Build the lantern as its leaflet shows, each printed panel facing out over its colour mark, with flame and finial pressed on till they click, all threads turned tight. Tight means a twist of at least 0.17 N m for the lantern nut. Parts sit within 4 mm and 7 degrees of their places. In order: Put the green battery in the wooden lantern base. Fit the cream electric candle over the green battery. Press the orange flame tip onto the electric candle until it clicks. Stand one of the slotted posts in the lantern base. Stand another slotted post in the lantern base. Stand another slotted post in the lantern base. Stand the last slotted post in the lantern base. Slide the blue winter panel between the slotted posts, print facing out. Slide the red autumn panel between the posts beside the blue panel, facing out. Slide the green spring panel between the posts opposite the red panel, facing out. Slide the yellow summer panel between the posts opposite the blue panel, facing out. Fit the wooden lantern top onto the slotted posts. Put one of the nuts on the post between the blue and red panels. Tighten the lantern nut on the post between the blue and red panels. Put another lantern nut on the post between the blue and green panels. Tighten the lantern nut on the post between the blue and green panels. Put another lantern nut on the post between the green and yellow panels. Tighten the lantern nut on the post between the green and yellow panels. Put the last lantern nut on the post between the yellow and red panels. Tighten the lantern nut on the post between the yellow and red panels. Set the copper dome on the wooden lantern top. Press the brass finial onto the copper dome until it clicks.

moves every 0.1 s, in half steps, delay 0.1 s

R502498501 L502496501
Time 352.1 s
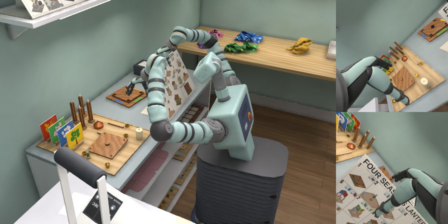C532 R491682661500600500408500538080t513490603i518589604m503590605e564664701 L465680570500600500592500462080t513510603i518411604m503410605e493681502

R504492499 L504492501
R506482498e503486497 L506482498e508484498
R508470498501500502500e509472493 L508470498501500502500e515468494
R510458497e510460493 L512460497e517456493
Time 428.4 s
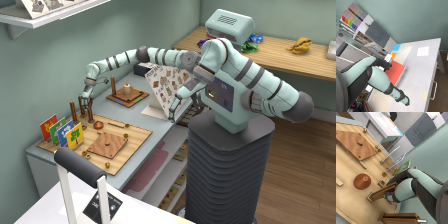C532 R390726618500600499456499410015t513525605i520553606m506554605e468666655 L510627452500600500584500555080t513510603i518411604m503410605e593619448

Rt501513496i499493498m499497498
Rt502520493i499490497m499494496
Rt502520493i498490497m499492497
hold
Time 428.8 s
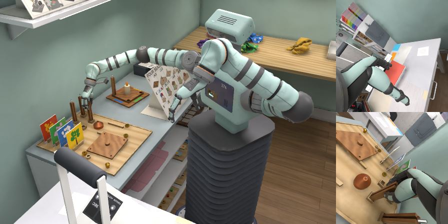C532 R390726618500600499456499410013t513527604i520552605m505553605e468666655 L510627452500600500584500555080t513510603i518411604m503410605e593619448

R503492500m500492497
R503486500
R503480500i499489496
R503476500
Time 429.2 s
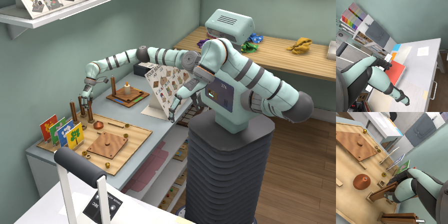C532 R390725618500600499456499410013t513527604i520552606m506553605e468665655 L510627452500600500584500555080t513510603i518411604m503410605e593619448

R503468500
R503464500
R503474500
hold
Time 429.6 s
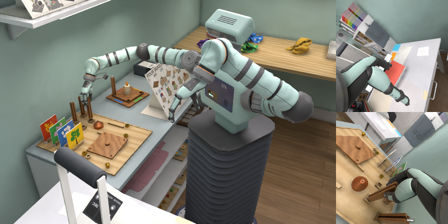C532 R390719618500600500456499410012t512527604i521552605m506553605e468662656 L510627452500600500584500555080t513510603i518411604m503410605e593619448

hold
hold
R528492523500478500500
R554488548500456500500
R569484564500444500500
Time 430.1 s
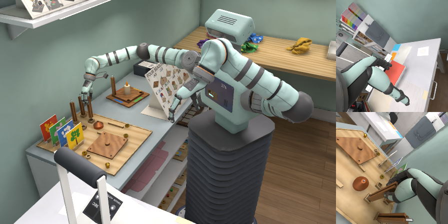C532 R392718620500600500462500408012t512527604i521552605m506553605e469661657 L510627451500600500584500555080t513510603i518411604m503410605e593619448

R575484569500436500500
R574484568501432498500
R568486562501432498500
R559490555500432497500
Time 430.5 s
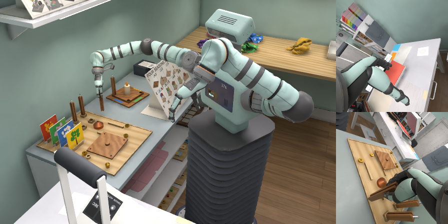C532 R407716634499600500507500400012t512527604i521552605m506553605e474657663 L511627452500600500584500555080t513510603i518411604m503410605e593619448

R551492548500432497500
R542494540501432498500t504519493
R536496535501430498500
R532496530501430498500
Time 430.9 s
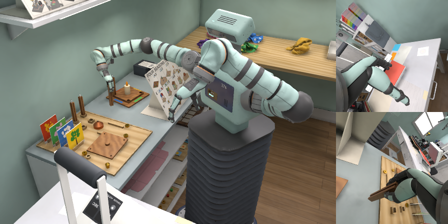C532 R417715645499600499555500416012t512527604i521552605m506553605e473656662 L510627452500600500584500555080t513510603i518411604m503410605e593619448

R528498526501432498500
R525498526501432498500
R525498526503432500500
R526496528503432500500
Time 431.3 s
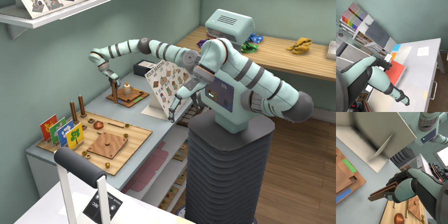C532 R423715652500600499589500455012t513527604i521552605m506553605e471655659 L510627452500600500584500555080t513510603i518411604m503410605e593619448

R528496529501432498500
R528496529501432498500
R529496527500432500500
R530496530500432500500
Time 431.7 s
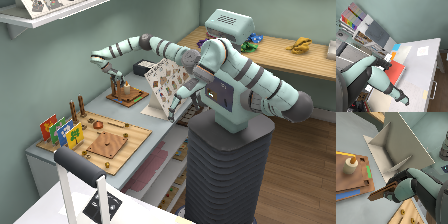C532 R428715658500600500600500505012t513527604i521552605m506553605e473650661 L510627452500600500584500555080t513510603i518411604m503410605e593619448

R531496531500434500500
R531496531500434500500
R531498531500436500500
R526506525501450498500
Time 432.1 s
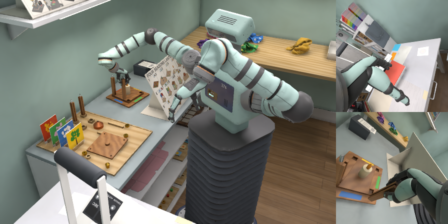C532 R434715665500600499584500554012t513527604i521552605m506553605e480643667 L510627452500600500584500555080t513510603i518411604m503410605e593619448

R520514517500466500500
R511508509500482500500
R506500502
hold
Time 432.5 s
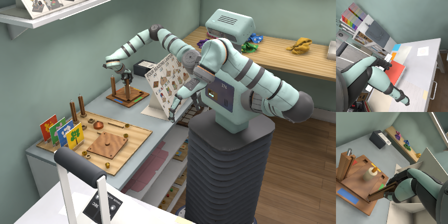C532 R438718669500600500566500575012t513527604i521552605m506553605e485640670 L510627452500600500584500555080t513510603i518411604m503410605e593619448

hold
hold
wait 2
R502496501
hold
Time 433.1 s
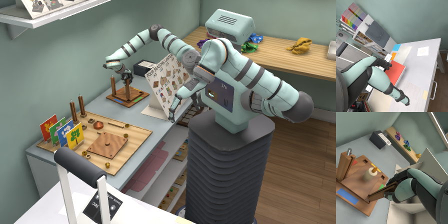C532 R438718669501600500566500575012t513527604i521552605m506553605e485640671 L510627452500600500584500555080t513510603i518411604m503410605e593619448

hold
hold
R503502500502498501500
R503508500502496501500
R504510498
